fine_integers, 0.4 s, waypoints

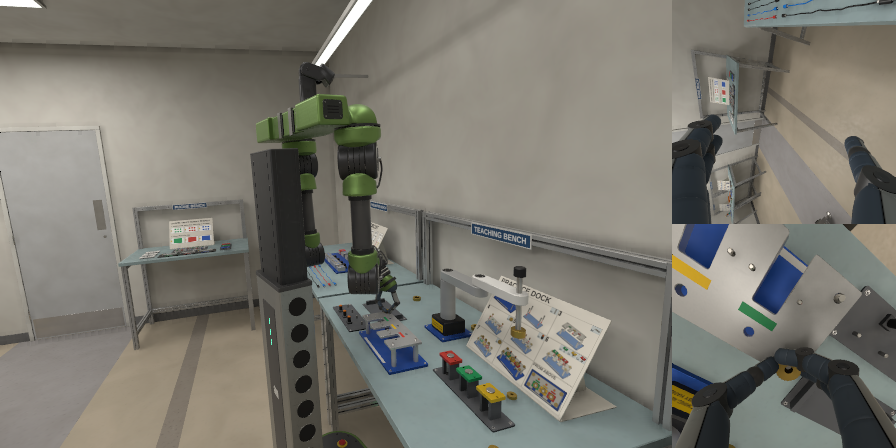R 319 -19 924, -2 2 -100, -42 91 3, 8, tips 0 -14 142, 12 0 138, -12 22 147. L 91 630 1134, 3 82 -58, -2 -58 -82, 126, tips 0 75 145, 12 -74 147, -12 -74 147. Base. Camera -520 -1128 1522, 48 86 -16, 87 -49 -6
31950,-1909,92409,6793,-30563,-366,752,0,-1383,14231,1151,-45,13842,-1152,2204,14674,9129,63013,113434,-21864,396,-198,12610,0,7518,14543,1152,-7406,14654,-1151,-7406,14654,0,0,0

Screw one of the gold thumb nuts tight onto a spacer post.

32129,-1681,92324,6264,-30698,-350,0,0,-62,13628,1152,-245,13842,-1152,618,14178,9312,63096,113377,-21880,408,-172,12610,0,7518,14543,1151,-7409,14652,-1152,-7409,14652,27,19,2
